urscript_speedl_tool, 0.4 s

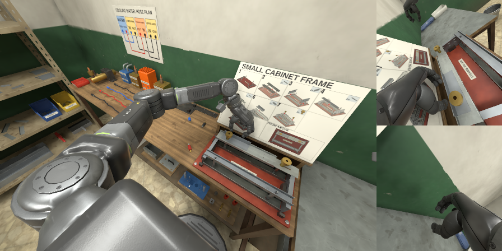R 621 342 103, 53 84 4, 77 -51 39, 33, tips 15 23 124, 24 70 125, 7 71 125, -10 40 66, -22 39 60. L 231 452 388, 0 100 1, -86 0 51, 43, tips 15 -18 124, 23 -76 125, 6 -76 126, -10 -41 66, -22 -39 59. Base. Head 34 46. Camera 579, -1 72 69, 100 1 0

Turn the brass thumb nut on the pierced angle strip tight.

speedl(in_tool([0.001, -0.001, -0.002, 0.00, 0.00, 0.00]), a=5) # right
rq_move(169) # right
set_thumb([0.000, 0.000, 0.000]) # right
set_index([0.000, 0.000, 0.000]) # right
set_middle([0.000, 0.000, 0.000]) # right
set_ring([0.000, 0.000, 0.000]) # right
set_little([0.000, 0.000, 0.000]) # right
speedl(in_tool([0.057, 0.065, -0.002, 0.00, 0.00, 0.00]), a=5) # left
rq_move(141) # left
set_thumb([0.000, 0.000, 0.000]) # left
set_index([0.000, 0.000, 0.000]) # left
set_middle([0.000, 0.000, 0.000]) # left
set_ring([0.000, 0.000, 0.000]) # left
set_little([0.000, 0.000, 0.000]) # left
set_base([0.000, 0.000, 0.000])
set_head([0.00, 0.00])
